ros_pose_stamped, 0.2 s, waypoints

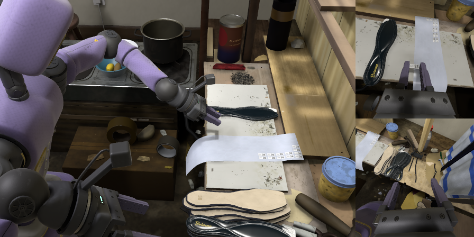R 408 -247 328, 78 20 -59, 42 -87 25, 68. L 532 269 78, 82 1 -57, 1 -100 0, 22. Camera 475 -520 779, -6 74 -67, 100 7 -1
right_pose: {position: {x: 0.4083, y: -0.2474, z: 0.3282}, orientation: {x: 0.857, y: 0.252, z: 0.450, w: 0.016}}
right_gripper: {position: 0.0680}
left_pose: {position: {x: 0.5318, y: 0.2695, z: 0.0780}, orientation: {x: -0.885, y: -0.004, z: -0.466, w: 0.002}}
left_gripper: {position: 0.0217}

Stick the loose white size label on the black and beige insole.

right_pose: {position: {x: 0.4083, y: -0.2474, z: 0.3281}, orientation: {x: 0.856, y: 0.252, z: 0.450, w: 0.016}}
left_pose: {position: {x: 0.5427, y: 0.3174, z: 0.0742}, orientation: {x: -0.885, y: -0.008, z: -0.465, w: 0.004}}
left_gripper: {position: 0.0202}
